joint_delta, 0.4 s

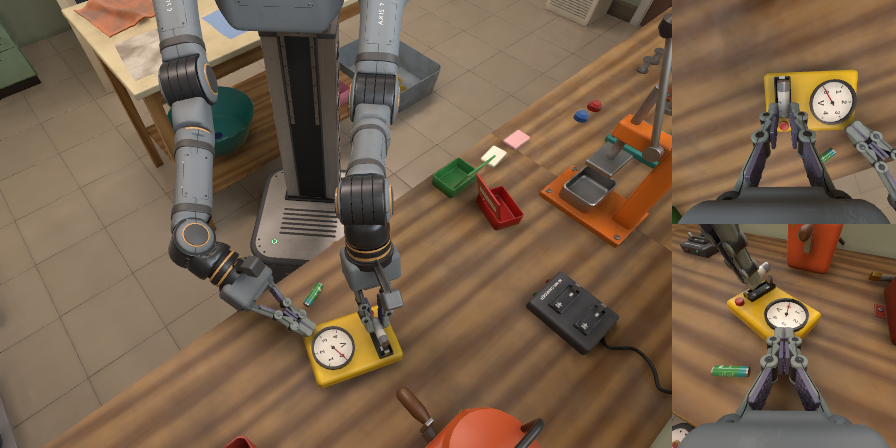R joints 49 -15 31 54 -54 99, 698 121 867, 36 82 -45, 91 -40 0, 0. L joints 46 -1 65 -8 -94 22, 685 239 896, 29 13 -95, 40 -92 -1, 13. Torso joints 690. Camera 963 214 1546, -57 -7 -82, -10 100 -2

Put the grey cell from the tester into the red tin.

R505500485499505497500 L512503485507493500487
